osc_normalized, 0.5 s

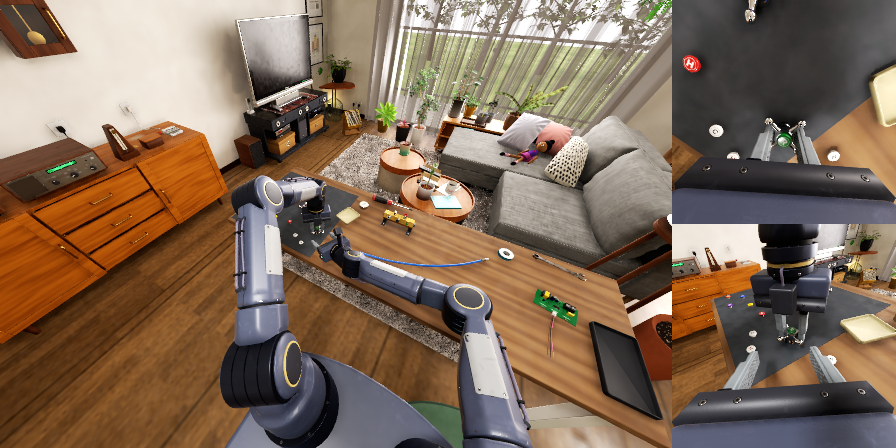R 514 390 54, 45 80 -41, 87 -49 0, 72. L 572 458 17, -1 0 -100, 65 -76 0, 29. Camera 44 73 736, 60 33 -72, 50 -87 2

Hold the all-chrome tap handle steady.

[0.000, 0.000, 0.000, 0.000, 0.000, 0.000, -0.31, -0.088, -0.064, 0.075, -0.006, 0.001, 0.230, 1.00]
